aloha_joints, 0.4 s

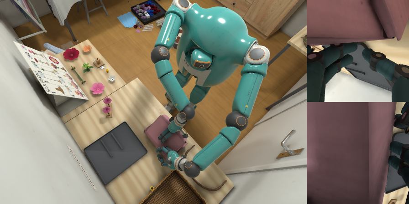R joints 100 3 -93 59 77 -71 91, 511 134 89, 34 -6 -94, 92 -16 35, 103, tips 0 -68 142, 12 52 146, -12 52 146. L joints 72 37 -62 35 122 -70 -133, 616 164 69, 6 -66 -75, 67 58 -46, 9, tips 0 15 146, 12 -9 145, -12 -14 146. Torso joints 484. Base. Camera 796 190 1050, -36 -24 -90, -66 75 7
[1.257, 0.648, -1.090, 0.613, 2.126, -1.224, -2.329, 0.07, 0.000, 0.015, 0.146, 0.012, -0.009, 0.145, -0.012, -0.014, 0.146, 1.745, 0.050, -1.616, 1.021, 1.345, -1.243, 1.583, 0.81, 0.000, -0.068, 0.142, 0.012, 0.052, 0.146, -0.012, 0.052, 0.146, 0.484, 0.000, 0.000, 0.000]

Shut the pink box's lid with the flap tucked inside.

[1.252, 0.674, -1.093, 0.668, 2.121, -1.213, -2.306, 0.15, 0.000, 0.015, 0.146, 0.012, -0.030, 0.150, -0.012, -0.014, 0.147, 1.804, 0.071, -1.663, 1.192, 1.248, -1.276, 1.797, 0.82, 0.000, -0.070, 0.142, 0.012, 0.054, 0.146, -0.012, 0.053, 0.146, 0.482, 0.000, 0.000, 0.000]
